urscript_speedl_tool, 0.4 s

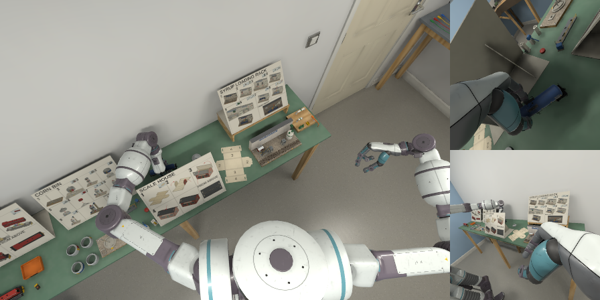R 602 1189 472, -50 72 -49, -70 -1 71, 9, tips 21 37 153, 24 79 155, 9 54 93. L -398 1448 579, 21 95 22, -22 -17 96, 26, tips 21 -34 153, 34 -81 155, 9 -80 154. Base. Camera 2392, -3 90 43, 100 4 0

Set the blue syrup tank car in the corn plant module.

speedl(in_tool([0.000, 0.000, 0.000, 0.00, 0.00, 0.00]), a=5) # right
rq_move(236) # right
set_thumb([0.000, 0.000, 0.000]) # right
set_index([0.000, 0.000, 0.000]) # right
set_middle([0.000, 0.000, 0.000]) # right
speedl(in_tool([-0.177, 0.060, -0.126, 0.00, 0.00, 0.00]), a=5) # left
rq_move(230) # left
set_thumb([0.000, 0.000, 0.000]) # left
set_index([0.000, 0.000, 0.000]) # left
set_middle([0.000, 0.000, 0.000]) # left
set_base([0.000, 0.000, 0.000])
